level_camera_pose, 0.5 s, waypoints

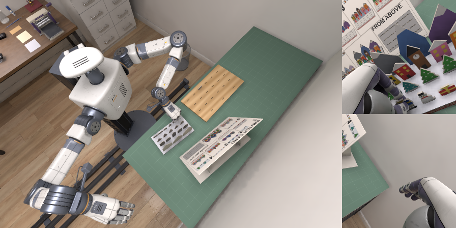R -258 713 -52, 0 100 0, 95 0 -32, 96, tips 15 -12 123, 21 106 124, 4 106 125, -13 107 122, -28 104 102. L -56 1026 397, 10 99 -9, -71 13 69, 0, tips 16 -38 124, 17 -52 126, 6 -45 63, -10 -43 56, -22 -41 51. Base. Camera 1877, -7 92 39, 100 8 0
R436678237500600500595500468096t500500500i500500500m500500500r500500500l500500500 L486756349510599491429513569000t500500500i500500500m500500500r500500500l500500500 B500500500

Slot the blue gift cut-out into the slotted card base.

L487760349t501492497i501508497
